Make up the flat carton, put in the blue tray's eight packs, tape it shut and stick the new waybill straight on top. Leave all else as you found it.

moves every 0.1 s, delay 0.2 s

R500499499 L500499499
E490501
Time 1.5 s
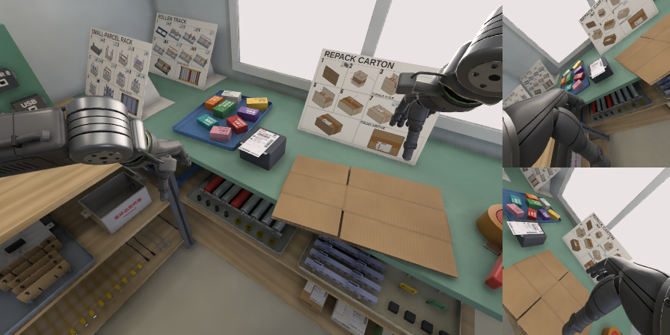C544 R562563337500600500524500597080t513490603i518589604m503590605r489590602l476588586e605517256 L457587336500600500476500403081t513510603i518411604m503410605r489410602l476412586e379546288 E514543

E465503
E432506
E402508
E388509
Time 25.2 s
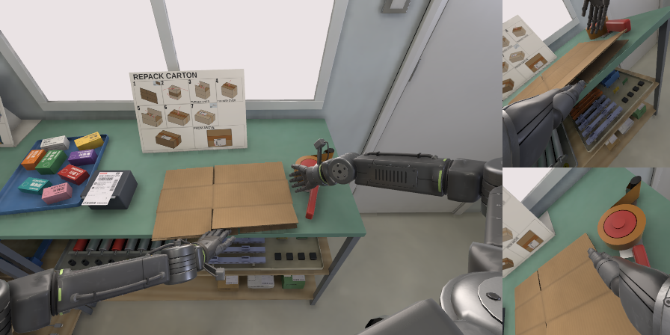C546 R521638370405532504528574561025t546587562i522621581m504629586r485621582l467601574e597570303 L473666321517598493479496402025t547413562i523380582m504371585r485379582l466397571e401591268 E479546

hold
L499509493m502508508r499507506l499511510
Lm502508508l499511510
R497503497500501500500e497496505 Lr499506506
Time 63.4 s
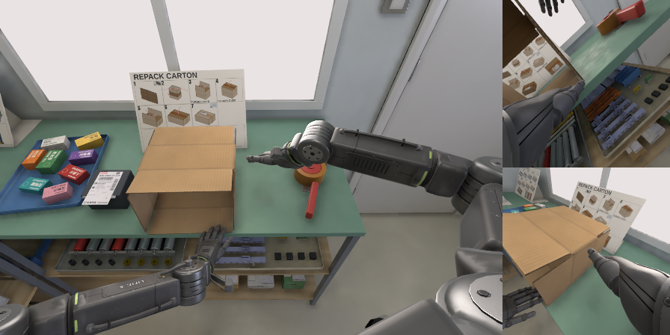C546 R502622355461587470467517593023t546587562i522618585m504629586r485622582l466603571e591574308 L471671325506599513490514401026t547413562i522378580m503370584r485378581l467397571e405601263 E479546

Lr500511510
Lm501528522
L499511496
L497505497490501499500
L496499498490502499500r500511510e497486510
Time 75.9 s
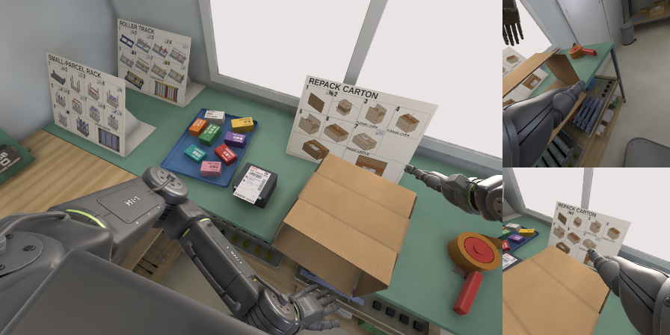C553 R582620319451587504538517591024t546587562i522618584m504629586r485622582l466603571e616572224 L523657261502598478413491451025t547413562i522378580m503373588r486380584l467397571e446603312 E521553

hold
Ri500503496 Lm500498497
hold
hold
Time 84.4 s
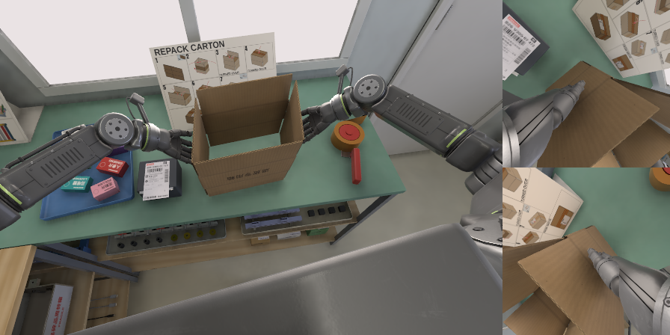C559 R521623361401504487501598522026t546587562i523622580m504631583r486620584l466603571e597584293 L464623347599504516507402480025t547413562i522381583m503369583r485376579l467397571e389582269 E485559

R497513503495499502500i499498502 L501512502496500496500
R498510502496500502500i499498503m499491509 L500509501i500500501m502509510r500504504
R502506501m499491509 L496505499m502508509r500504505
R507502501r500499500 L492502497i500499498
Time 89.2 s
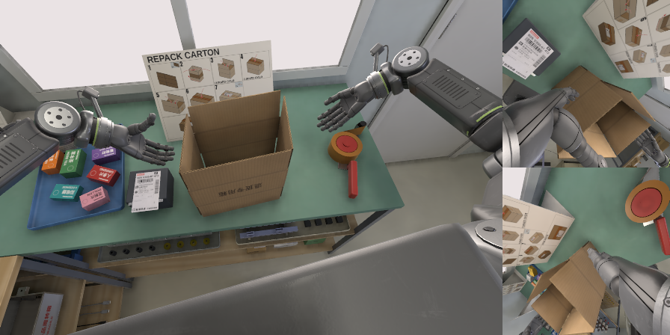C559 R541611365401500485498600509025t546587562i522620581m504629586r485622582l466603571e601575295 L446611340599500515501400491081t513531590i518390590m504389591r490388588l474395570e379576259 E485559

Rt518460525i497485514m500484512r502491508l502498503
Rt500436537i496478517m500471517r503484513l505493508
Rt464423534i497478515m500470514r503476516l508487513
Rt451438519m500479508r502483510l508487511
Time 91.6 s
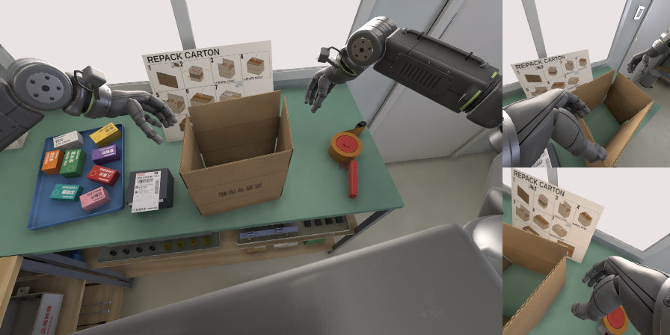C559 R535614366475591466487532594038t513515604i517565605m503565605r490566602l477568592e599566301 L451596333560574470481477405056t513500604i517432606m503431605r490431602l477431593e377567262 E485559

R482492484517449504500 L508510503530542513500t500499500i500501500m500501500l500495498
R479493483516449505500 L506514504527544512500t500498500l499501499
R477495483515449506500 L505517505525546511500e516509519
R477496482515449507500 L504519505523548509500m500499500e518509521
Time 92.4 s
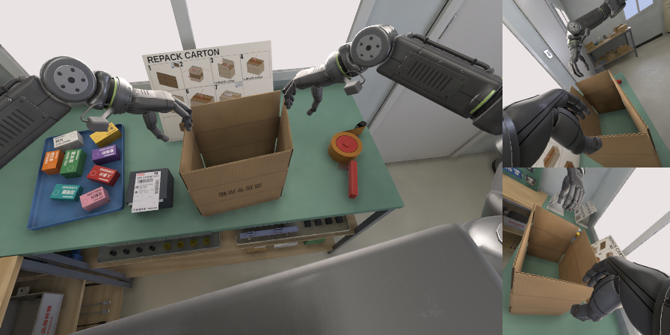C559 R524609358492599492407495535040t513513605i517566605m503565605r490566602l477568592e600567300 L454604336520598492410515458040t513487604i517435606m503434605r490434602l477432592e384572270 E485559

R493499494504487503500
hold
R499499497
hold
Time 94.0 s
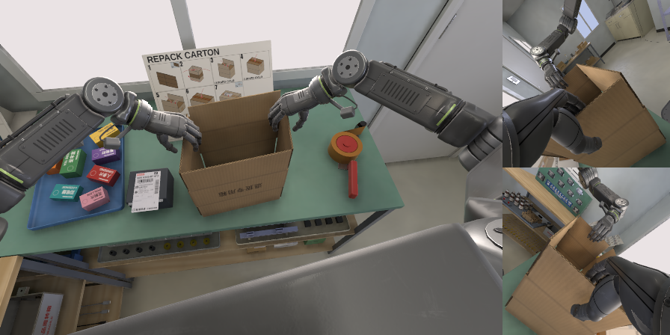C559 R518623354485599499401485494040t513513605i517566605m503565605r490566602l477568592e594577301 L454623338515599501401515494040t513487604i517435606m503434605r490434602l477432592e392581273 E485559

hold
Rt500505500i500495500m500496500r500495500l500496500 Lt500495500i500506500m500505500r500505500l500506500
hold
Rt500505500m500496500r500495500 Lt500495500i500506500m500505500r500505500
Rt500505500i500496500m500496500r500495500l500496500 Lt500496500i500506500m500505500r500505500l500505500
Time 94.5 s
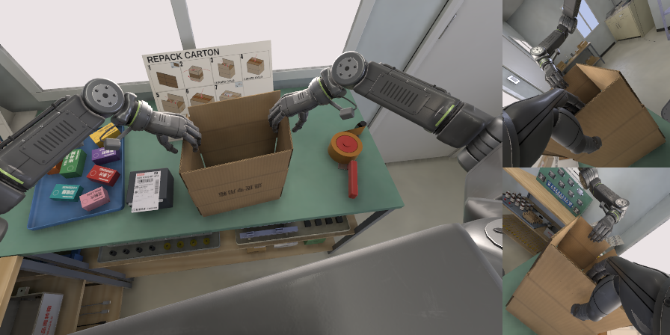C559 R518623354485599499401485494036t513515605i517564605m503564605r490564602l477566592e594577301 L454623338515599501401515494036t513485605i517437606m503436605r490436602l477435592e392581273 E485559

Rt500504500i500496500m500496500r500495500l500496500 Lt500496500i500506500m500505500r500505500l500505500
Rt500504500i500496500m500496500r500495500 Lt500496500i500506500m500505500r500505500l500505500
Rt500505500i500496500m500496500r500495500l500496500 Lt500496500i500506500m500505500r500505500l500505500
Rt500505500i500496500m500496500r500495500l500495500 Lt500495500i500506500m500505500r500505500l500505500
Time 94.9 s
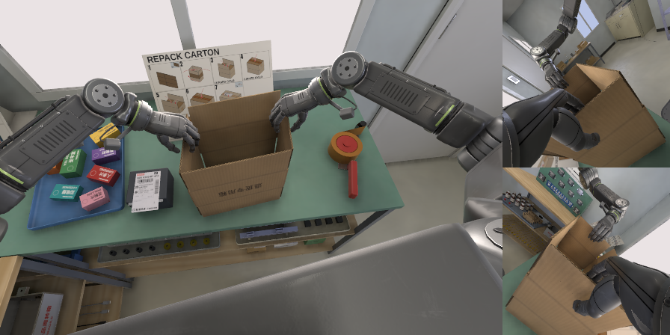C559 R518623354485599499401485494024t513521605i517558605m503558605r490557602l477561592e594577301 L454623338515599501401515494023t513480605i517446606m503443605r490443602l476442592e392581273 E485559

Rt500504500i500496500m500496500r500495500l500495500 Lt500495500i500506500m500505500r500505500l501505500
Rt500505500i500496500m500496500r500495500l500494500 Lt500495500i500507500m500505500r500505500l501505500
Rt500505500i500496500m500496500r500495500l500494500 Lt500495500i500503500m500505500r500505500l500505500
Rt500505500i500496500m500496500r500495500l500494500 Lt500495500i500501499m500505500r500505500l500505500
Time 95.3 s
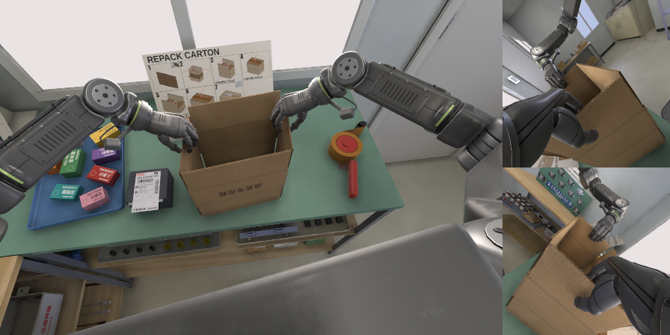C559 R518623354485599499401485494016t513525605i517554605m503554605r490552602l476556592e594577301 L454623338515599501401515494013t513475605i517451606m503448605r490448602l477447592e392581273 E485559

Rt500505500i500496500m500496500r500495500l501494500 Lt500495500m500505500r500506500l500505500
Rt500505500i500496500m500496500r500495500l501493500 Lt500495500m500505500r500506500l500505500
Rt500505500i500495500m500496500r500496500 Lt500495500m500505500l500499500
Rt500501499i500495500m500496500r500499500 Lt500492497i500504499m500501499r500502499l501501500
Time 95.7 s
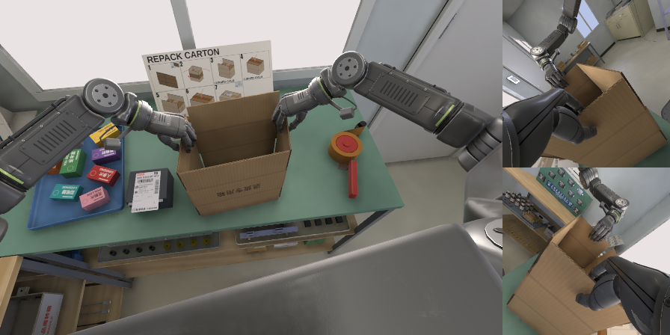C559 R518623354485599499401485494004t513531605i517548605m503549605r489545602l477548592e594577301 L454623338515599501401515494003t513470605i517453605m503455605r490455603l476454592e392581273 E485559

Ri500495500m500496500 Lt502477489i499512495m500504496r500505498l501502499
Rt500502499r500498499l500498499 Lt505465479i499519491m501508494r501507497
Rt501519494i500493497m500498499r500497499 Lt506464477i499518490m501511494r501508496
Rt504533484i499488493m501495496r501496498l500498499 Li499519490
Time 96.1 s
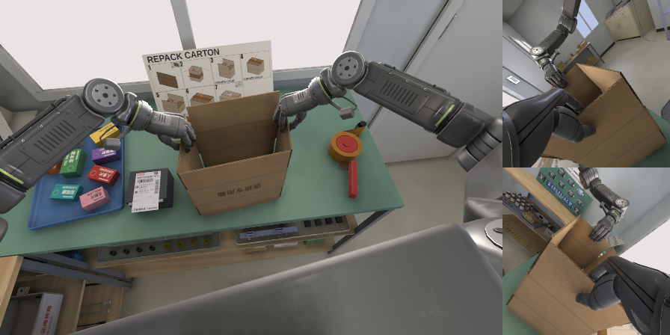C559 R518623354485599499401485494001t513530605i517544606m503545605r489545603l477545592e594577301 L454623338515599501401515494000t513467604i517456604m503455605r489455603l477454592e392581273 E485559

Rt506542474i499483490m501492495r501494497l501497499 Lt505466478
Rm501491494
Rt506539475i500481490
Rl502496499
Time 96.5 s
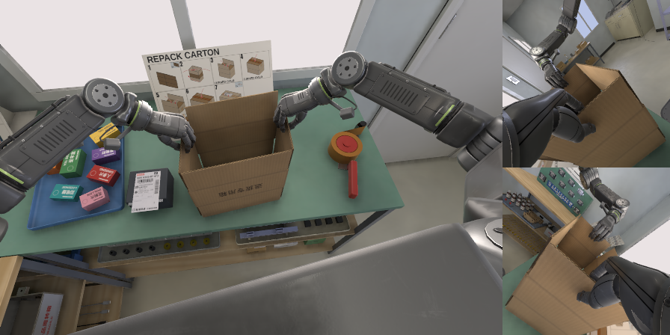C559 R518623354485599499401485493000t512534605i516544605m504544604r489545603l476546592e594577301 L454623338515599501401515495000t514466604i518456604m505456605r489456602l477455592e392581273 E485559

hold
Rt506538475
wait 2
R499499500500493500500 L500500498500492500500e494497496
R499499499500486500500 L500500498500485500500
R499499494500484500500 L499499504500482500500
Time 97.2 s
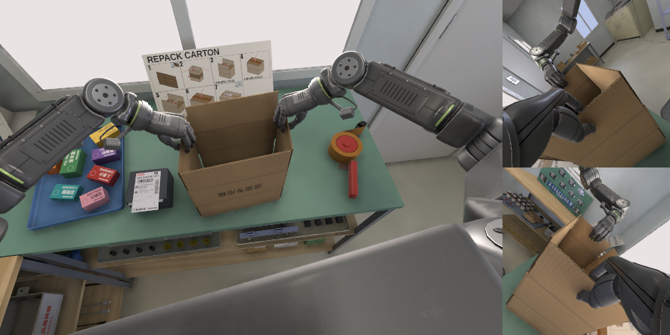C559 R518623354485599499401485493000t513534604i518544605m505544604r489544602l477545592e594577301 L454623338515599501401515495000t513466604i518457604m505456605r489456602l477454592e392581273 E485559

R500499486500486500500e496499504 L498499511500484500500
R501499477e507495496 L498499521
R502499470 L499499528
R501499465 L501499533
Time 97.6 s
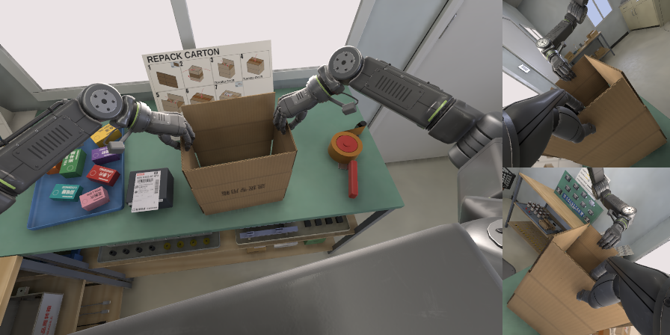C559 R518623352486599497404485477000t513534604i518544605m505544604r489544602l477545592e592577304 L454623340514599503403514478000t513467604i518457604m505456605r489456603l477454592e389580271 E485559

R499499463l502496498 L503500534
R495499463 L506500534
R492499464 L507500534
R491499467 L508499530i498517491r502509496l501504499
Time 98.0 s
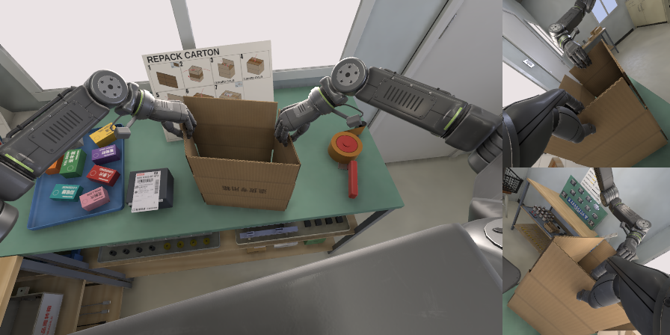C559 R518623340486599497404486475000t514534604i518544605m505544604r489544602l477544592e598575298 L454623352514599503404514476000t513467604i518457604m505456605r489456603l477453592e397579279 E485559

R491499472 L508499525
R493499481 L506499516
L503500509
L501500503501498500500
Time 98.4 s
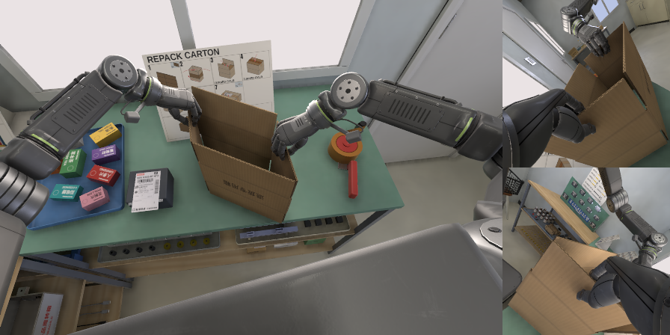C559 R515623331486599497404486475000t514534604i518544605m505544604r489544602l477544592e601574296 L456623361514599503404515476000t513467604i518457604m505456605r490456603l477454592e406578286 E485559

hold
hold
hold
R500500499
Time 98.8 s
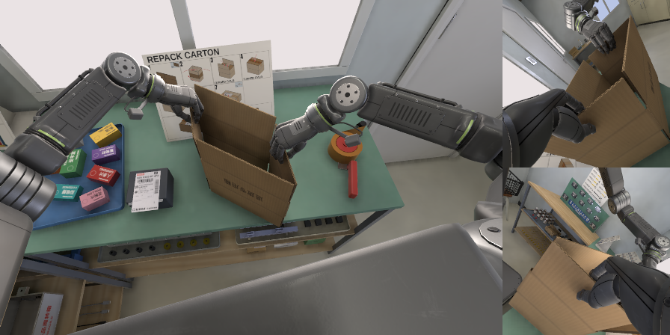C559 R515623331486599496404485475000t514534604i518544605m505544604r489544602l477544592e601574296 L457623362514599503404514476000t513467604i518457604m505456605r490455603l477454592e407577287 E485559

hold
Rt505537476i498480489r502493497l502498499
hold
hold
L499500499
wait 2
Lt506465479l502504498
R500499500 L499500498
R501499504 L497500494
R503499511 L495500487
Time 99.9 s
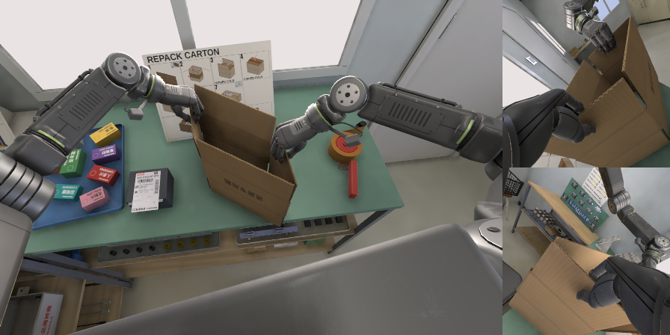C559 R515623331486599496404485475000t514534604i518544605m505544604r490544602l478544591e601574296 L457623362514599504404514476000t513467604i518457604m505456605r490455603l477454592e406578287 E485559

R506499521 L492499476l501502499
R508499531r500494497l501499499 L490500465
R507499538 L491499457e466505470
R504499542 L494499454e467503469
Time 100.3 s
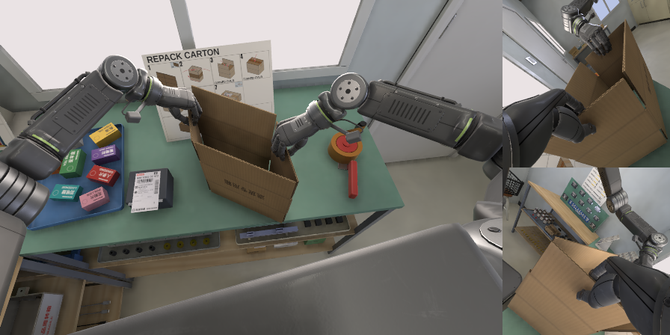C559 R516623333486599496404485475000t514534604i518544605m505544604r490544602l478544592e600575296 L456623359514599504404514475000t513467604i518458604m505457605r490456603l478454591e403578284 E485559

R501499544 L498500453e470502469
R498499542 L502500456
R497498530t506537476m499491495r502493496l500499499 L503500467
R498498517 L502499480
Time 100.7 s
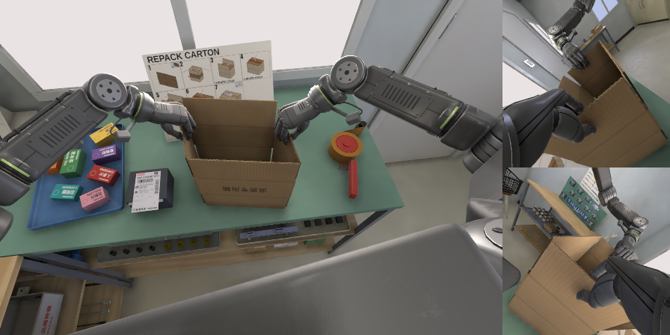C559 R518623346486599496404485475000t514534604i518544605m505544604r489544602l478545591e595577301 L453623346513599504404514475000t513467604i518458604m505457605r490456603l478454591e392580274 E485559

R499499506
Rr501494497
Lm499509495r501509495l500501500
L500500499
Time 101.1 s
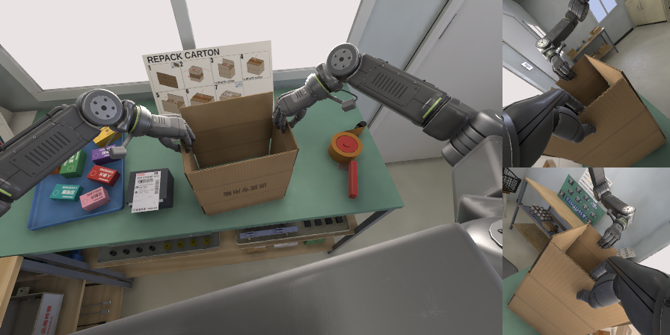C559 R518623354486599496404485475000t514534604i518544605m505544604r490544602l478546591e590578305 L454623338514599504404514475000t513467604i518457604m505457605r490456603l478454591e388580269 E485559

Rt502521491i499489495m499495498r500497499l500499500 Lt503481492i499509496m500505498r500505498
Rt500499500i500499500m500499500r500499500l501500500 Lt501500500i500501500m501500500r500500501l501500500
Ri500501500m500501500r500501500l500501500 Lt500501500i500499500m501499500r500499500l500499500
Rt500499500i500502500m501502500r500502500l500502500 Lt500501500i500498500m501498500r500498500l500498500
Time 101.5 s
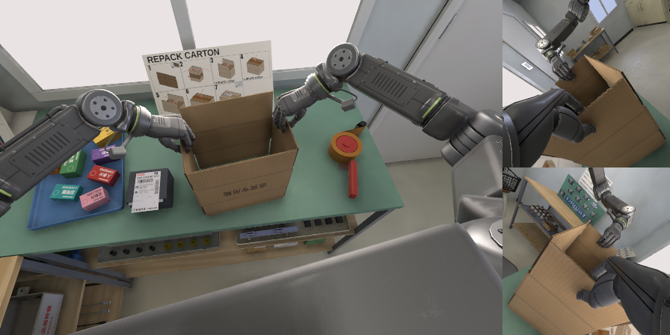C559 R518623354486599496404485475000t514534604i518544605m505545604r490544602l478546591e589578305 L454623338514599504404514475000t513467604i518457604m504456605r490456602l478454592e388580269 E485559

Rt500499499i500502499m501503499r500503500l499503500 Lt500501499i500498499m501498499r500497500l500497500
Rt500498500i500503500r500503500l500503500 Lt500502500i500497500m501497500r500497500l500497500
Rt500491499i499508500m500509500r500508500l499509500 Lt500508499i500491500m500491500r501493499l500494500
Rt499487500i499513500m499514501r500512500l500510501 Lt500513500i500485501m499487501r500489499l499488500
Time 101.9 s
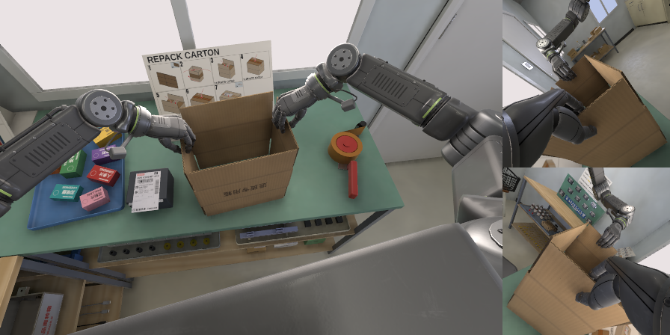C559 R518623354486599496404485476003t514531605i519547605m505547604r490547602l478548591e590578305 L454623338514599504404515475003t513470604i518455604m505454605r490453603l478451592e388580269 E485559

Rt499483500i499517500m498517501r500516500l499516501 Lt500516500i500482501m498482500r500485500l500486501
Rt499483500i500517500m498518501r499518500l499518501 Lt499516500i500482500m498485500r500483500l499485501
Ri500512500m499511500l500513500 Li500488500m499488500r500487500l500489500
Rt500494500l500507499 Lr500491500l500492499
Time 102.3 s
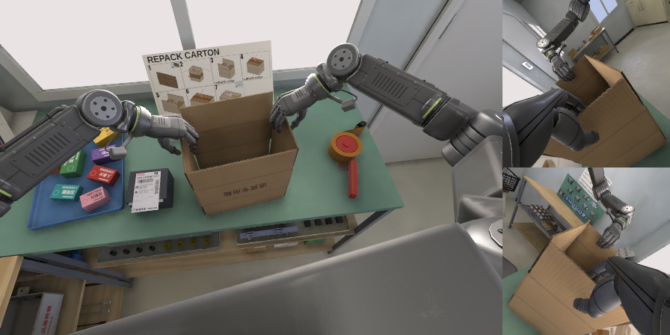C559 R518623354486599496404485476027t513519605i518559605m505560605r490558602l477559592e590578305 L454623338514599504404515475027t513481604i518441605m505441605r490443602l477440592e388580269 E485559

Rm500501500 Lt500502500l500495499
hold
hold
hold
